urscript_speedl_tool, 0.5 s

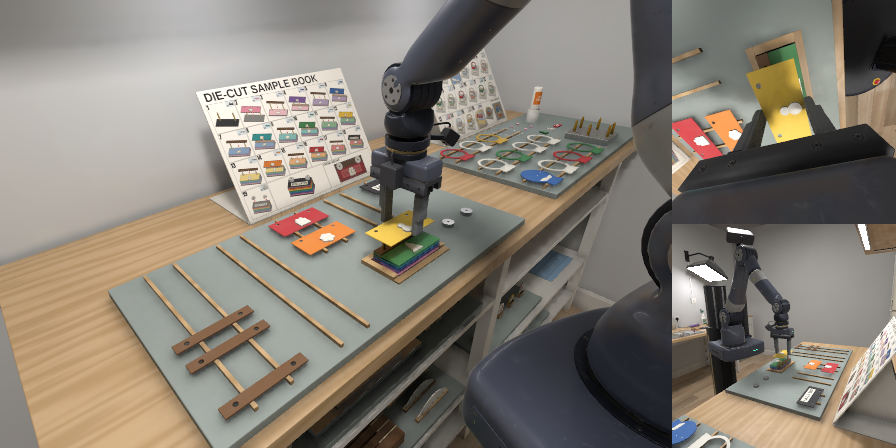R 105 337 595, -1 100 0, 68 0 -73, 57. Base. Camera 428, -1 50 87, 100 2 0

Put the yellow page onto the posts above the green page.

speedl(in_tool([0.024, 0.016, 0.005, 0.00, 0.00, 0.00]), a=5)
rq_move(131)
set_base([0.000, 0.000, 0.000])
